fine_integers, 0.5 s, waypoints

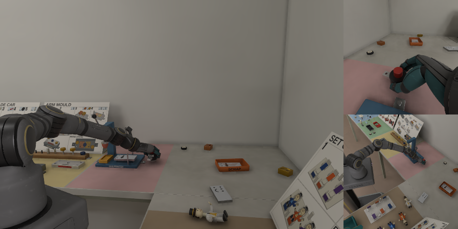R 713 84 39, 67 18 -72, 25 -97 0, 38, tips 13 14 104, 18 64 105, 3 65 105. Base. Camera -161 -530 443, 85 49 -19, 49 -87 -2
71306,8438,3887,-28049,-3598,-11295,3751,1272,1434,10437,1793,6391,10517,303,6500,10504,0,0,0

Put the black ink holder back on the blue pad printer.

67792,12456,10529,-27572,-5395,-11031,2297,1387,3017,10134,1688,5387,10316,330,5792,10334,-21,2,0
